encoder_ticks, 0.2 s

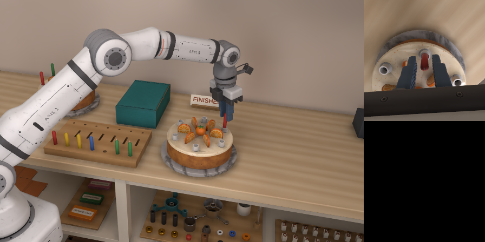R joints 35 47 58 0 66 -2, 646 -416 140, 12 -8 -99, -55 -83 0, 24. Torso joints 472. Base. Camera -398 -674 752, 80 32 -52, 39 -92 4
2451,2586,2714,2050,2797,2024,24,472,0,0,2048

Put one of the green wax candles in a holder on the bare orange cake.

2451,2579,2685,2050,2831,2024,24,472,0,0,2048
